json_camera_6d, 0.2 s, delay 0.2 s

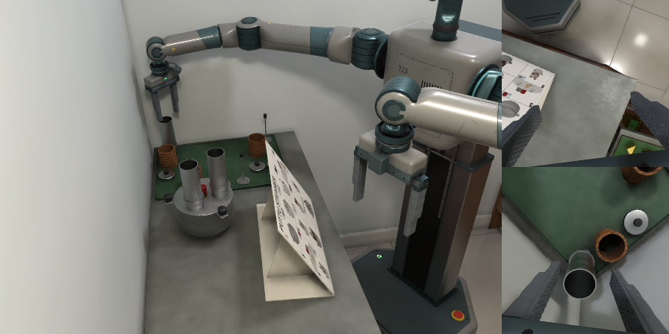R -320 -208 1787, 5 81 58, -66 46 -59, 72. L 277 93 972, 6 81 58, 58 45 -68, 128. Base. Camera 1050, -5 -81 -58
{"right": {"position": [-0.320, -0.208, 1.787], "rotation": [0.753, 0.347, -0.560, -0.656, 0.465, -0.594], "gripper": 0.072}, "left": {"position": [0.277, 0.093, 0.972], "rotation": [0.815, -0.372, 0.445, 0.577, 0.446, -0.684], "gripper": 0.128}, "base": [0.000, 0.000, 0.000]}

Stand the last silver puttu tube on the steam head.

{"right": {"position": [-0.339, -0.181, 1.834], "rotation": [0.753, 0.347, -0.559, -0.656, 0.465, -0.594], "gripper": 0.072}, "left": {"position": [0.276, 0.092, 0.973], "rotation": [0.815, -0.372, 0.444, 0.577, 0.446, -0.684], "gripper": 0.128}, "base": [0.000, 0.000, -0.001]}
